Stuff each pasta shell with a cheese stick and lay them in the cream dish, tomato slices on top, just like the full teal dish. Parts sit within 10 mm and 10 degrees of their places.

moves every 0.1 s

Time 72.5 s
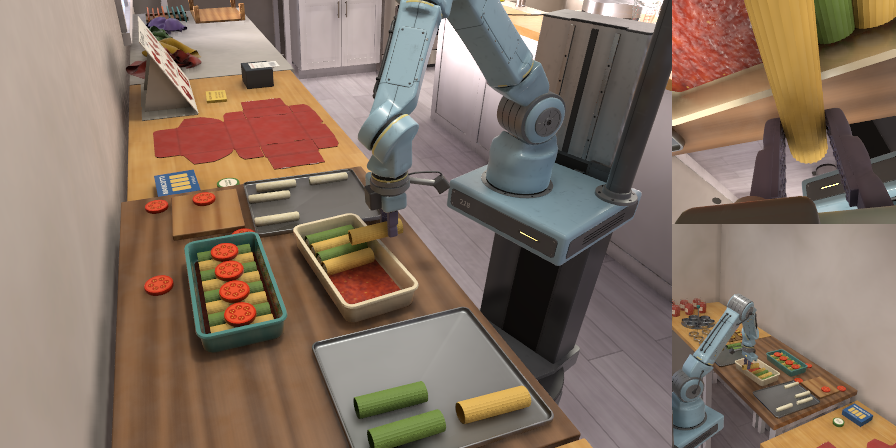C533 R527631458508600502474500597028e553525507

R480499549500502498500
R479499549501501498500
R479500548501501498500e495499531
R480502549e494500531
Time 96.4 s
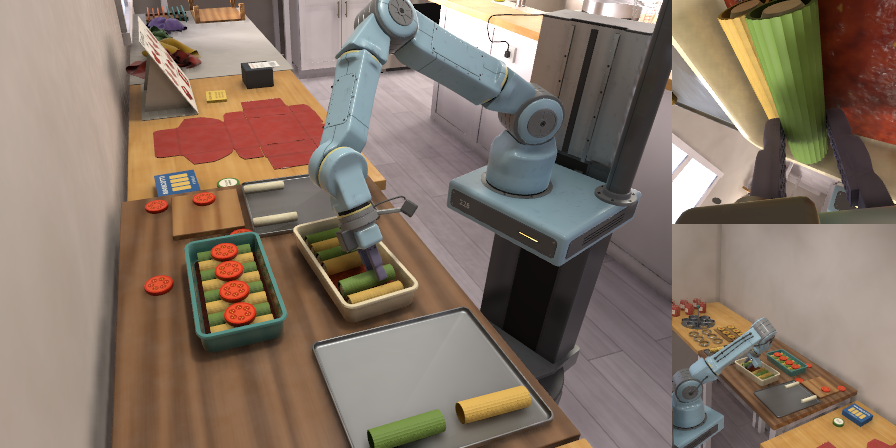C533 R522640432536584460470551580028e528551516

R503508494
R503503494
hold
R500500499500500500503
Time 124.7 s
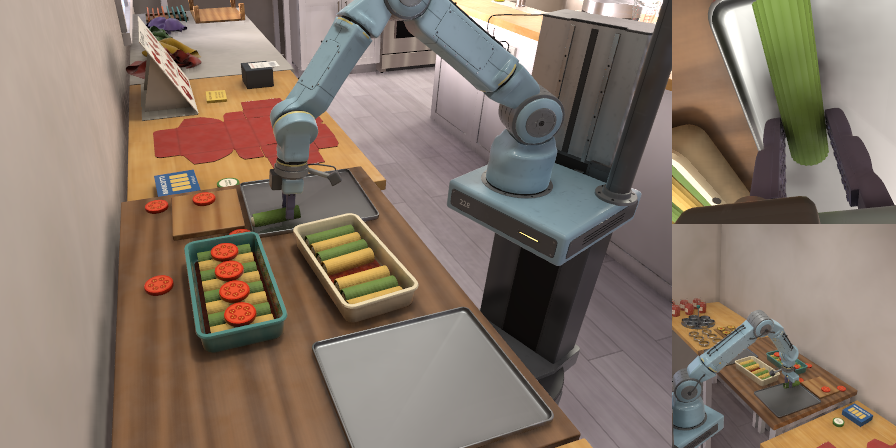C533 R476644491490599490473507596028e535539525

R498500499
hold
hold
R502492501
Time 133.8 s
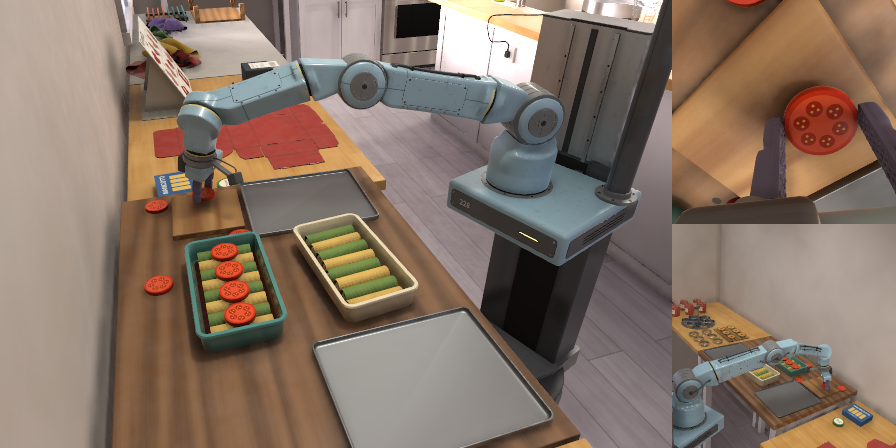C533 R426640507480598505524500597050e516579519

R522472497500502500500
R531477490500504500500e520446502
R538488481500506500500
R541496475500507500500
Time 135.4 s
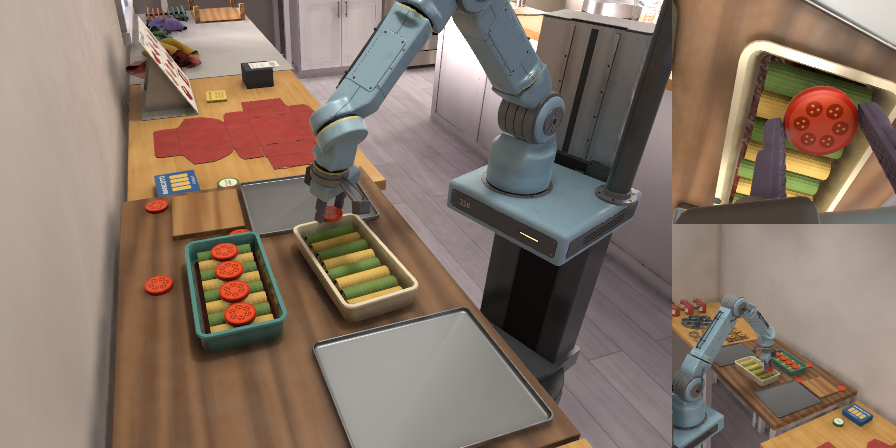C533 R495630466483598513562501579050e557528494

R506499496
R501500499
R500501500500500500500
hold
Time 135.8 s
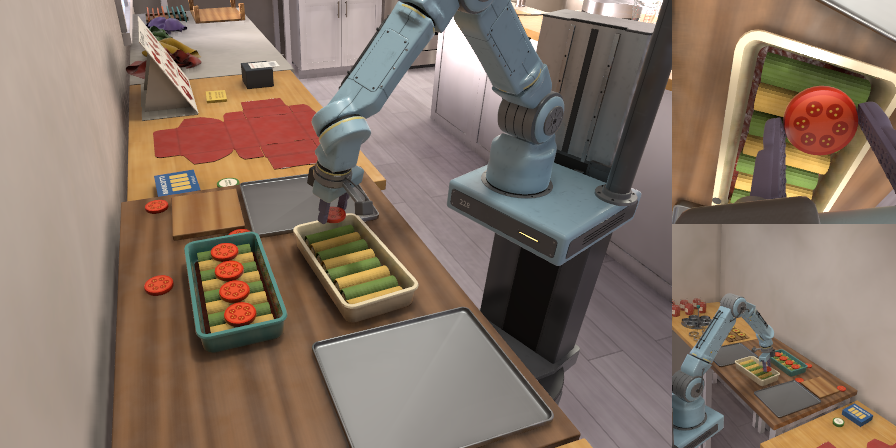C533 R497630465484598513563500578050e558528493

R500500500
hold
R500503499500500499500
R499509499499500498500
R499515498499500497500
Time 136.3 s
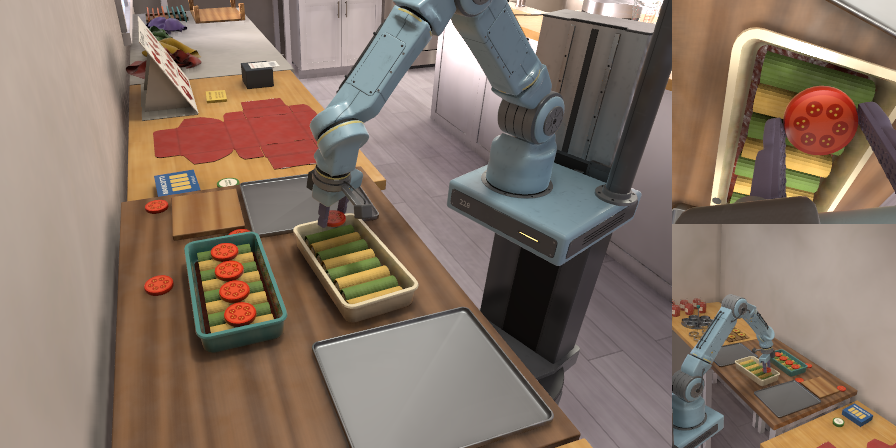C533 R496632465486598512563499578050e557529493

R499517499499500497500
R499516499499500498500
R499513499
R501509499499500500506
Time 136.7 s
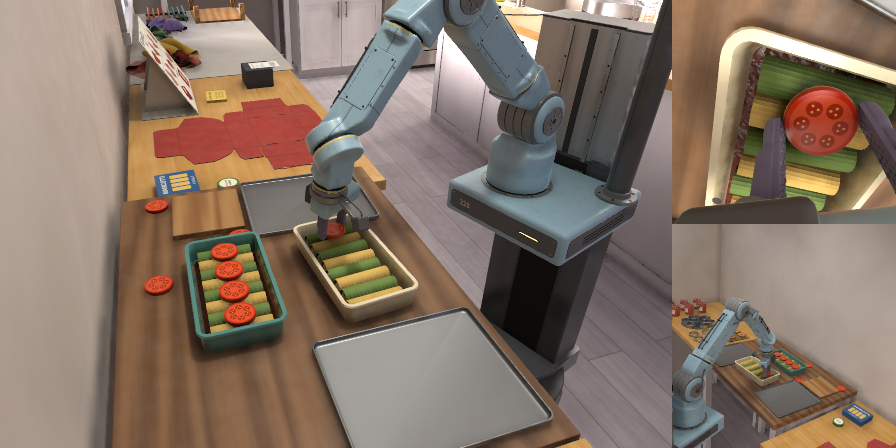C533 R496639464488599511563499578050e553533492

R501504500
R500501501500500500500
R500500500
hold
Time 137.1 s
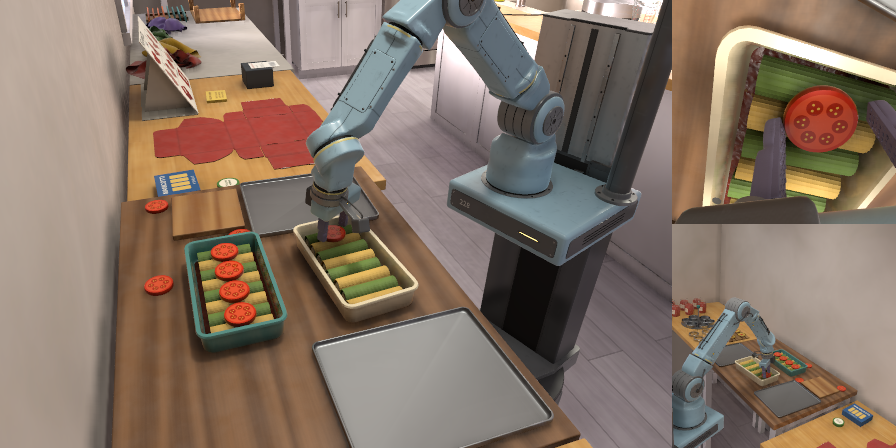C533 R496640464488599511563499578056e552533491

hold
R500492500
R498484500500500500460
R494475502499503500460
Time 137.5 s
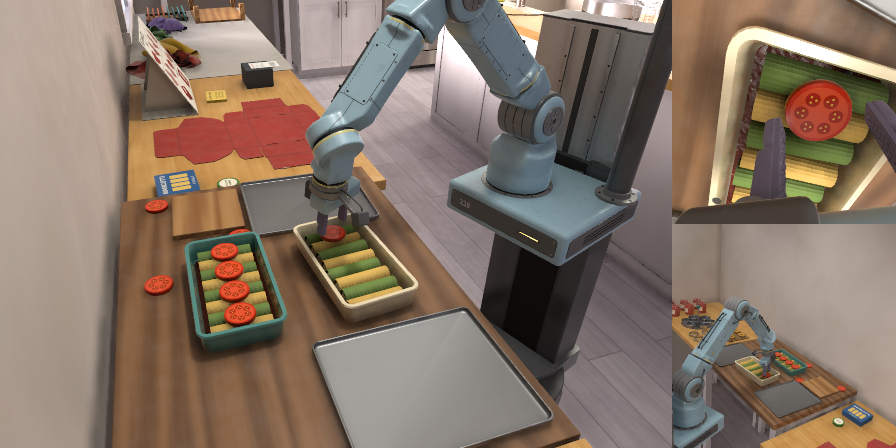C533 R496635465488599511563499578050e553532492

R488472505498506499460
R475482511497513498460
R462498516495519497468
R456508518494522497500
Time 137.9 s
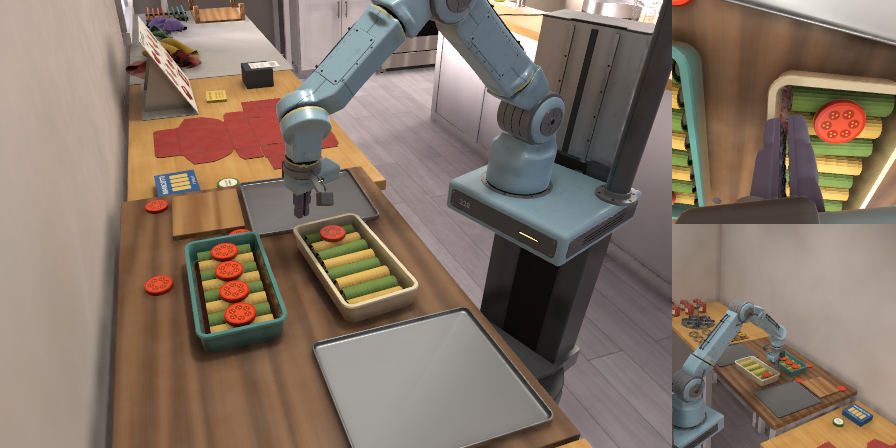C533 R483629470494600507579501562000e549533497

R456508518494522497500
R455508518494522497500
R456509518494521497500
R460507517494520498500
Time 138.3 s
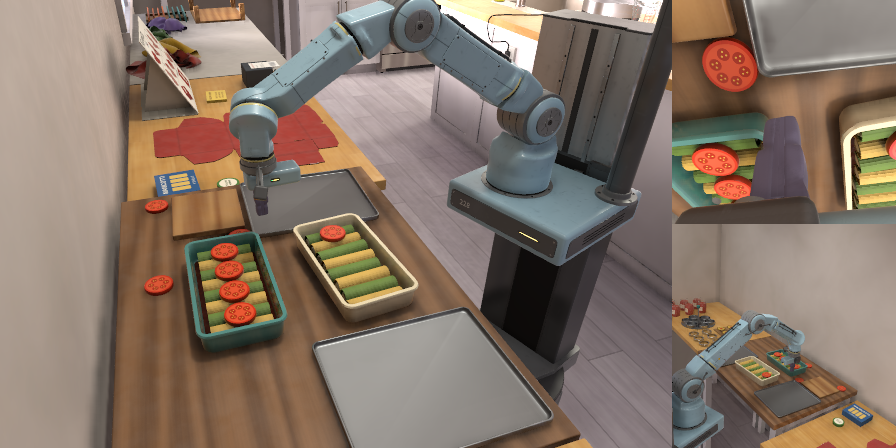C533 R464633478500600499595501532000e536546501

R463506515495519498500
R472505511496514499500
R481504507497509499500
R491501503
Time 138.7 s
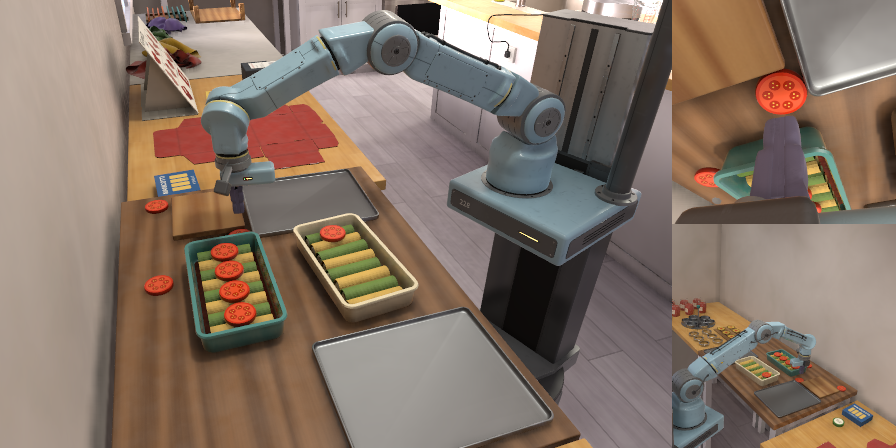C533 R453634482501600493599500514000e527557505

hold
hold
hold
R500508497500501500500
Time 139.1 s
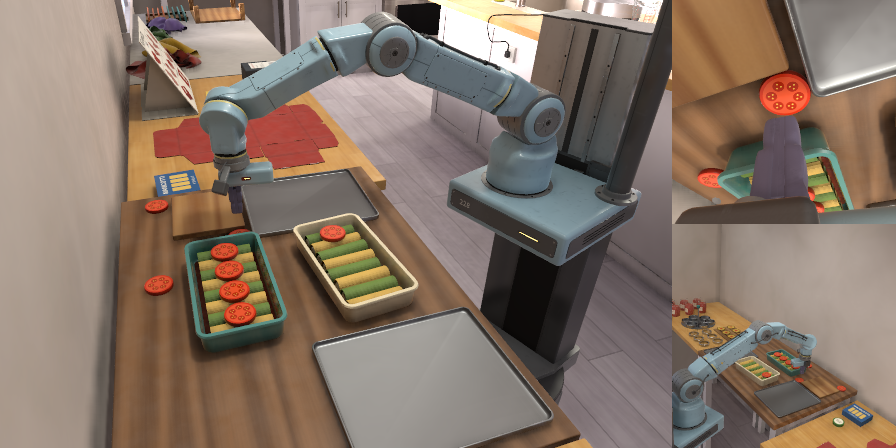C533 R452635482501600493599500514000e527558505

R501515494e497507499
R501522492
R501523493500500501500
R501520495
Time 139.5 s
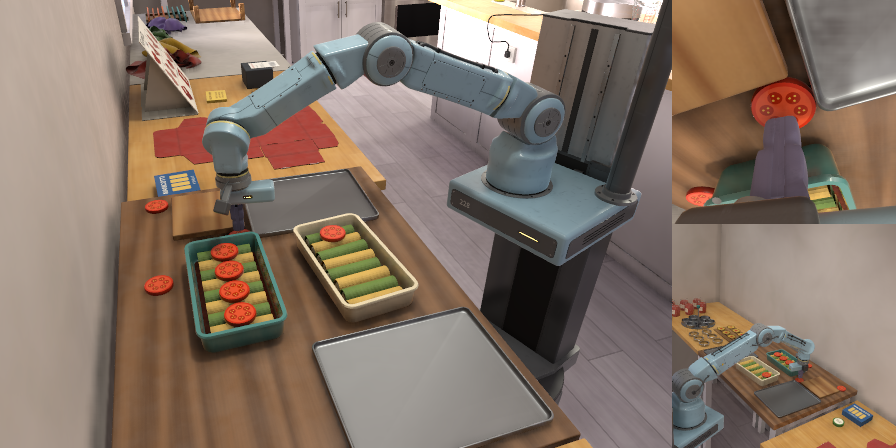C533 R453643479501600493599500513000e525562504

R500514498
R499507500
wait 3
R500501501
hold
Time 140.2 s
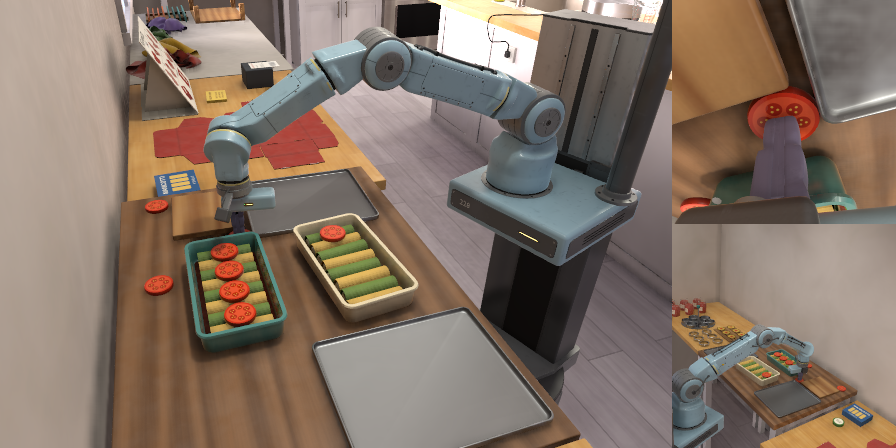C533 R453647479500600493599501513000e524564503

R500502500
hold
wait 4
R495501498
R490501497499500499500
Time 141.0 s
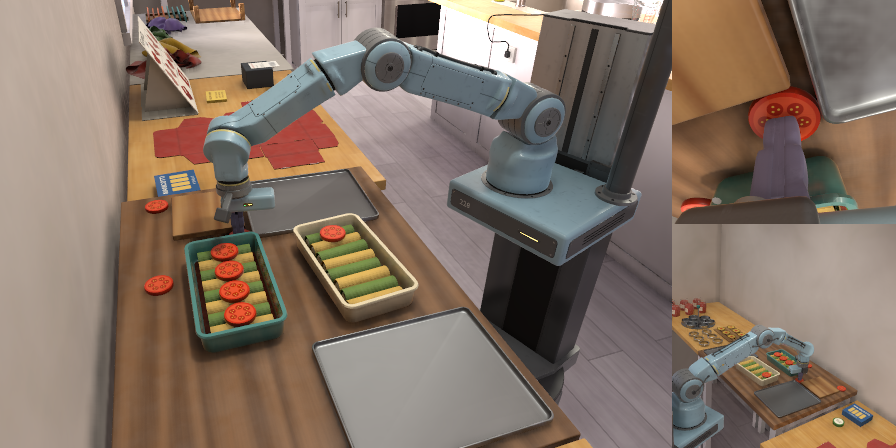C533 R452647479500600493599501513000e524565503

R487501496
R486501496
R485501495
R486500496
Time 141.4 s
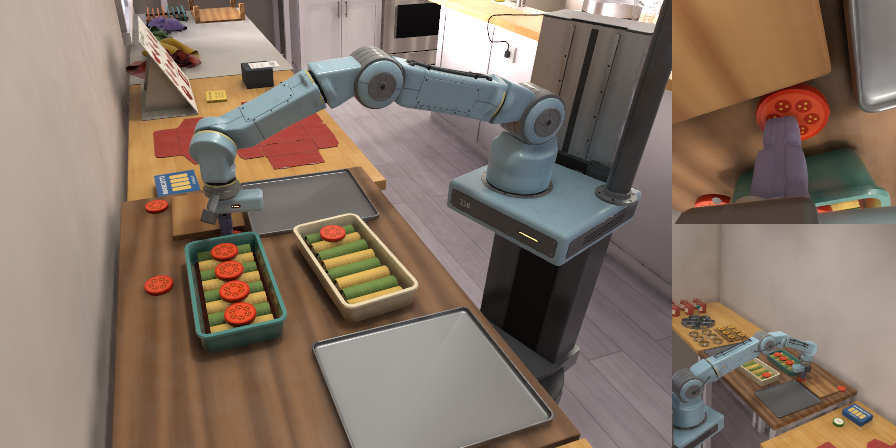C533 R446647477501600493599500513000e521574503

R492495498
R497490499
R499491500
R500497500
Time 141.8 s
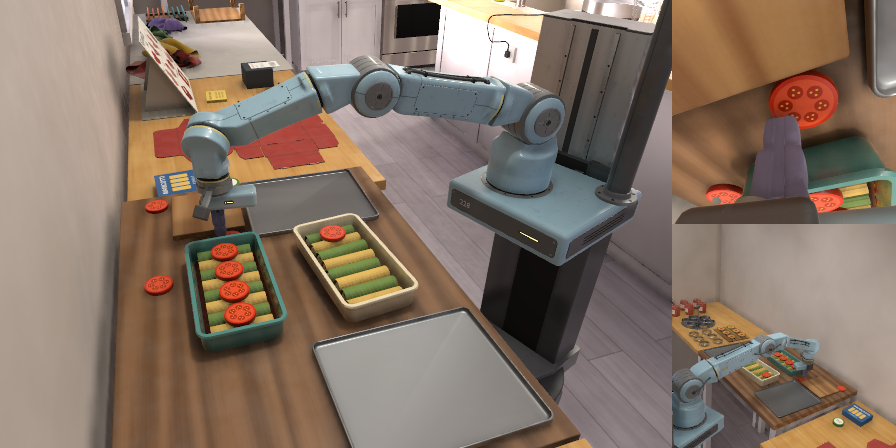C533 R444644476501600492599500513000e520577503

hold
hold
R498498501500503500540
R496495503501507500540
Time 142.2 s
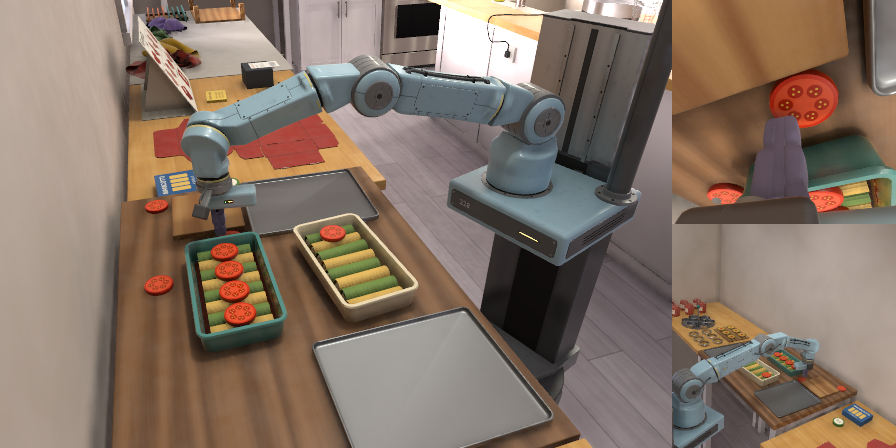C533 R444644476501600492599500512000e520577503

R495491505501512500540
R494490505500515500540
R494491505500513500539
R496494504500509500500
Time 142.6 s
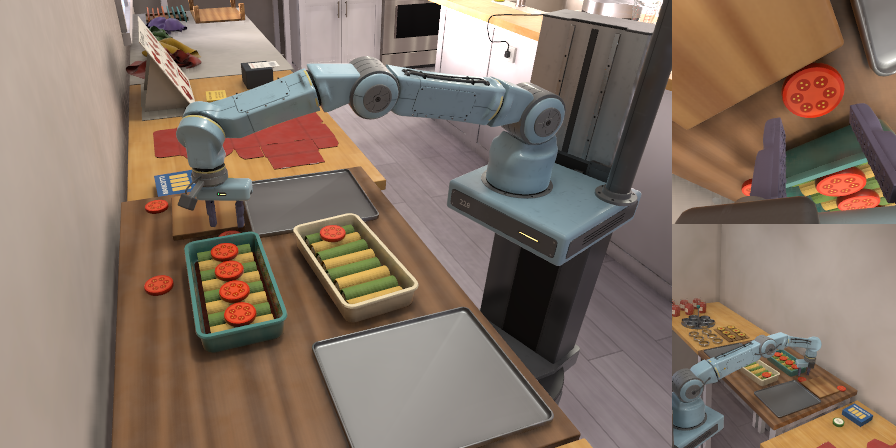C533 R441640479500600493600500492052e519578503

R498496502500505501500
hold
hold
hold
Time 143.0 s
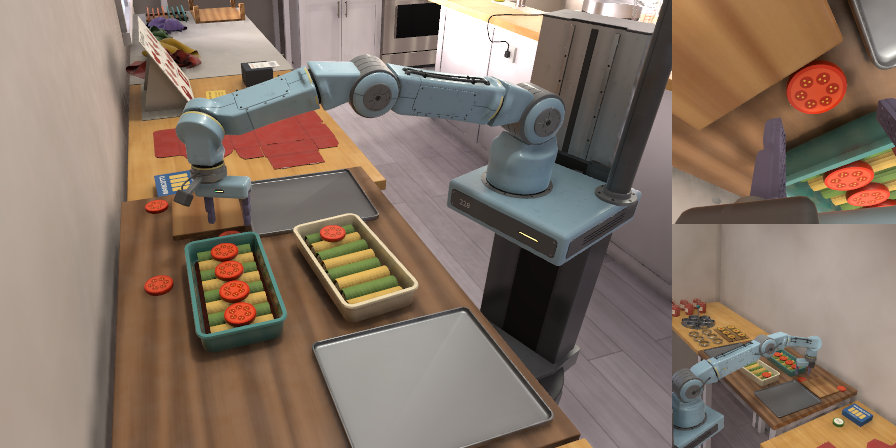C533 R441639479499600493599500487062e520577503

R500506500
R500512499500500499500
R500517499
R500519500
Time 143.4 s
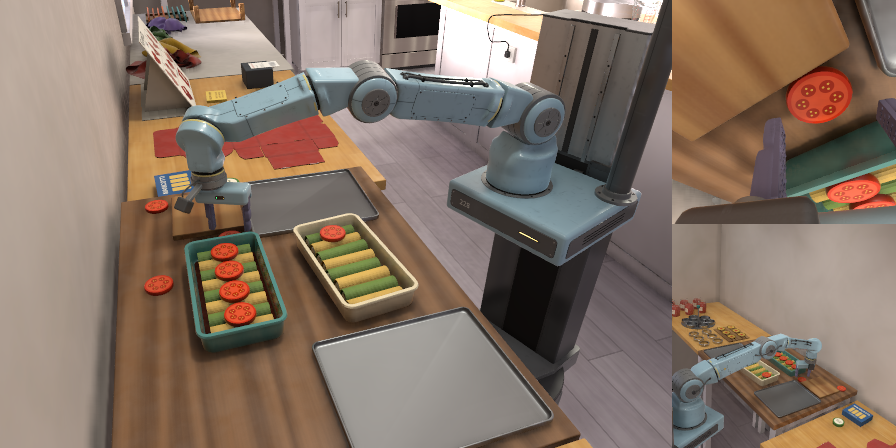C533 R441643479500600493599500487062e519580503

R500517500
R500514500
R500507500
R500502500
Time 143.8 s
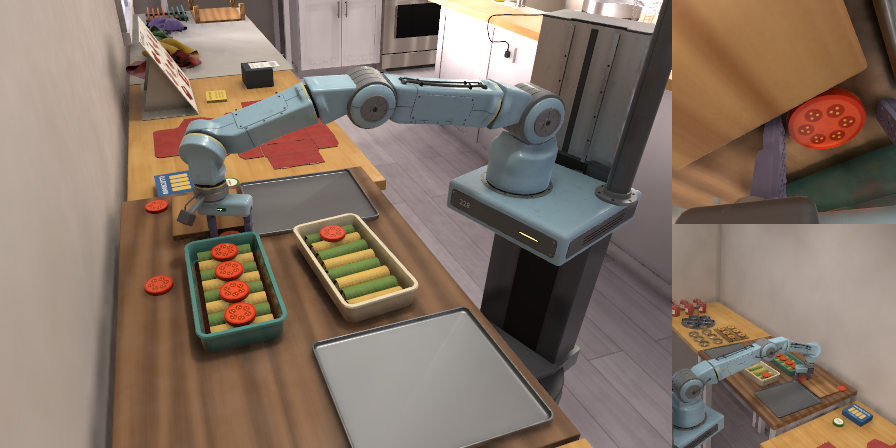C533 R441649479500600493599499487062e518582503

R500501499500500500490
hold
hold
hold
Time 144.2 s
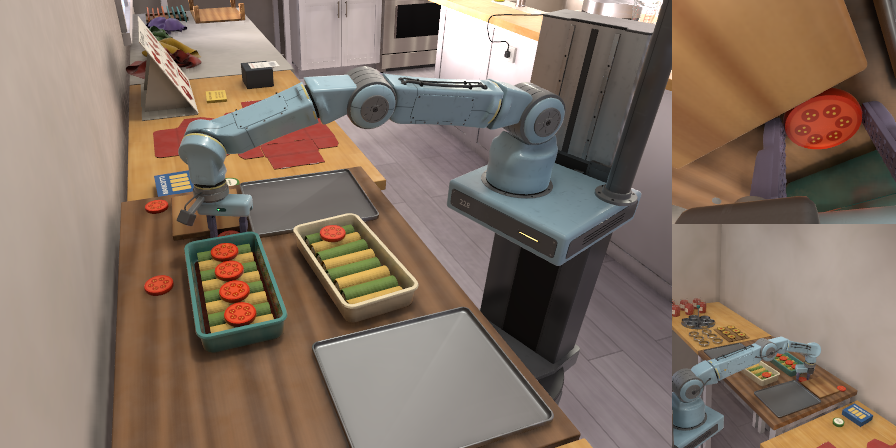C533 R441649479499600493599500487052e518583503

hold
hold
R500500500
hold
R500499500
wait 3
R500500500500500500497
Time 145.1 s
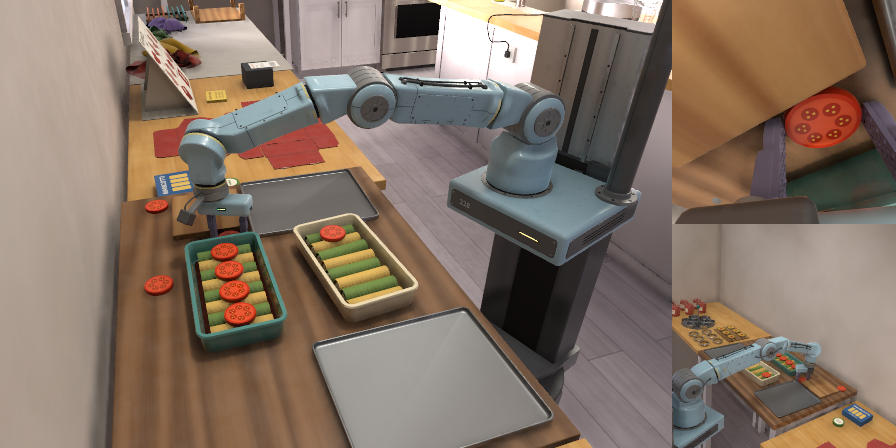C533 R441649479500600493599499487052e519582503

hold
hold
hold
hold
hold
